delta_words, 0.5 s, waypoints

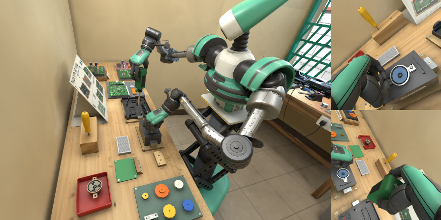R -90 346 792, 0 100 0, -58 0 -81, 36, tips 16 19 124, 23 70 125, 8 70 124, -10 43 56, -22 42 51. L -3 545 629, -1 100 0, 94 1 33, 0, tips 18 -35 107, 19 -54 108, 6 -44 68, -10 -41 61, -21 -40 55. Base. Camera 630, 7 55 83, 99 -12 0

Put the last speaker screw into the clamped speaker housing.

R up 1 close 15t504537487i499481494m498484494r500499500l500500500 L down 3 near 1 open 1t500497499i501502499m500500500r500500500l500500500 B500500500
